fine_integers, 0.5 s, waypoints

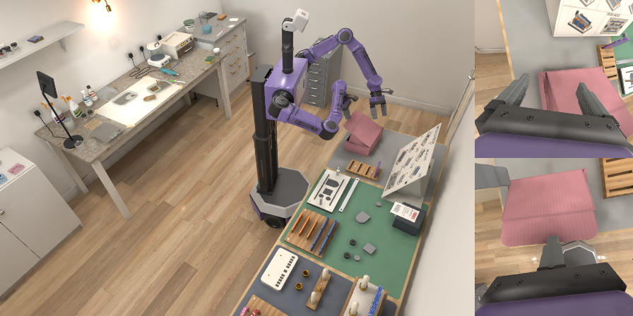R 412 74 171, 37 -7 -93, -18 -98 0, 0. L 592 163 147, 34 -48 -81, -52 -81 27, 94. Base. Camera 520 -1615 1461, -35 63 -70, 92 38 -11
41174,7429,17091,30386,-2840,5923,0,59156,16323,14735,25749,-6363,6525,9352,0,0,0

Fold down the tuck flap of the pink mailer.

41188,7399,17042,30388,-2840,5912,34,60403,3837,11868,25220,-7923,917,9400,4,0,-5
